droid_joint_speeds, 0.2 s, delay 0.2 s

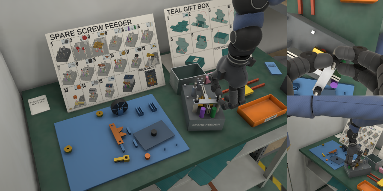R joints 89 67 -122 124 -62 -25 -19, 534 -432 121, 9 -7 -99, -94 32 -11, 5, tips 0 -16 158, 15 9 159, -15 14 161. Torso joints 898. Base. Camera 268 198 734, 52 -51 -69, -69 -72 0

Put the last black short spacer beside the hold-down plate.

[0.00, 0.00, 0.00, 0.00, 0.00, 0.00, 0.00, 0.96, 0.000, -0.018, 0.008, 0.000, 0.006, 0.000, 0.000, 0.020, 0.005, 0.000, 0.000, 0.000, 0.00]
